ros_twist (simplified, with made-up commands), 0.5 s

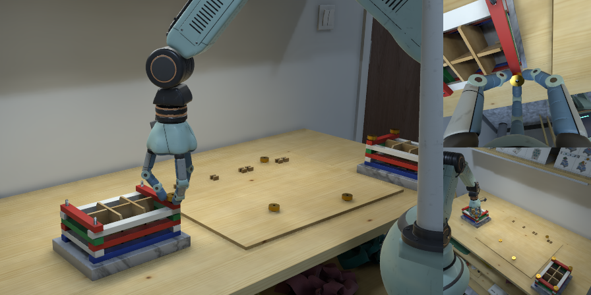R 436 260 111, -1 0 -100, -72 -70 1, 21, tips 0 -18 146, 16 9 146, -16 9 146. Base. Camera -402 884 514, 71 -64 -28, -66 -75 1

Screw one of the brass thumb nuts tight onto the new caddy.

twist: {linear: {x: -0.001, y: 0.000, z: 0.003}, angular: {x: 0.00, y: 0.00, z: 1.06}}
gripper: {position: 0.030}
thumb: {thumb_x: 0.000, thumb_y: -0.020, thumb_z: 0.004}
index: {index_x: 0.025, index_y: 0.012, index_z: 0.007}
middle: {middle_x: -0.026, middle_y: 0.015, middle_z: 0.009}
cmd_vel: {linear: {x: 0.000, y: 0.000}, angular: {z: 0.000}}
